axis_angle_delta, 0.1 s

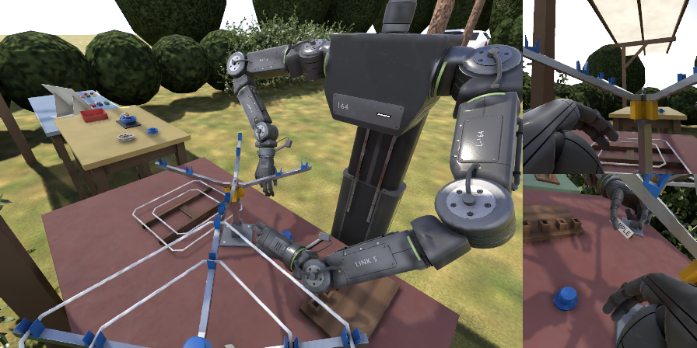R 248 -212 150, -21 17 -96, 88 46 -11, 46, tips 13 10 105, 20 69 105, 5 69 106, -9 34 55, -18 33 50. L 423 -67 160, -41 -74 -53, -52 67 -53, 40, tips 12 -13 105, 20 -66 105, 5 -65 105, -9 -34 55, -18 -33 50. Base. Camera 774 274 641, -59 -62 -52, -72 69 1

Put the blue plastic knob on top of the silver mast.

right position: 1.1 3.8 -5.4; rotation: -0.50 -0.79 -0.37 8.1; thumb: 0.0 0.0 0.0; middle: 0.0 -0.1 0.0; little: -0.1 0.0 -0.1
left position: 0.0 0.0 0.0; rotation: -0.48 -0.64 -0.59 0.1; gripper: 4.0; thumb: 0.1 0.0 0.0; index: -0.1 -0.1 0.0; ring: 0.0 0.0 0.0; little: 0.0 0.0 -0.1
base: 0.0 0.0 0.0
